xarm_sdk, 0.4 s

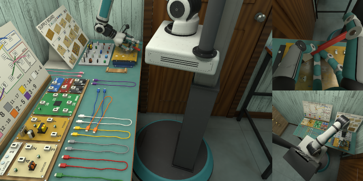R 383 -259 840, -72 -34 -60, 26 67 -69, 9, tips 0 -14 145, 89 -29 145, 6 10 145, -8 9 146, -89 -29 145. Base. Camera -31 914 1461, 24 -74 -62, -95 -32 1
arm.set_servo_cartesian([382.5, -259.3, 840.5, -131.0, -23.2, 134.1])
arm.set_gripper_position(49)
arm.move_thumb(0.0, -13.8, 144.7)
arm.move_index(89.3, -29.1, 144.6)
arm.move_middle(6.4, 10.2, 144.7)
arm.move_ring(-8.3, 8.7, 145.5)
arm.move_little(-89.2, -28.8, 144.9)
base.move(0.0, 0.0, 0.0)

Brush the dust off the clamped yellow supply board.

arm.set_servo_cartesian([378.4, -246.4, 839.7, -131.1, -23.5, 134.1])
arm.set_gripper_position(96)
arm.move_thumb(1.0, 18.3, 117.7)
arm.move_index(89.0, -29.0, 144.8)
arm.move_middle(3.1, -19.1, 124.8)
arm.move_ring(-9.6, -8.3, 138.2)
arm.move_little(-89.8, -29.4, 145.1)
